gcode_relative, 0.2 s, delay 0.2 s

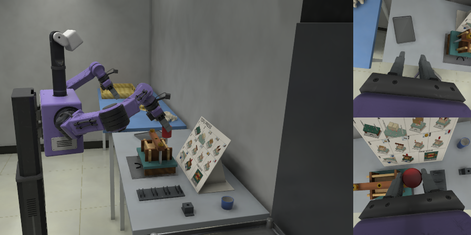R 516 -226 1055, 57 -5 -82, -7 -100 1, 47. L 411 379 1085, 56 -10 -82, -17 -98 0, 38. Base. Camera -38 -1599 1526, 39 88 -27, 92 -39 3

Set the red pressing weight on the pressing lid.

T1 G91 G1 X2.3 Y46.8 Z-0.3 A0.1 B0.0 C7.1 S35.3
